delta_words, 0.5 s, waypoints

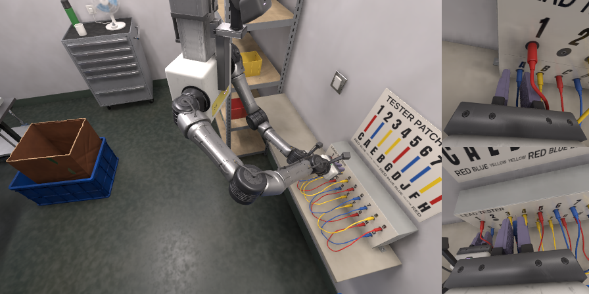R 492 778 505, 86 47 19, 21 0 -98, 11. L 499 919 642, 87 47 18, 21 -1 -98, 21. Base. Camera 1004, -2 77 64, 100 3 0

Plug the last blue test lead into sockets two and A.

R right 0 close 11 L left 23 up 70 away 26 tipaway 0 B500500500
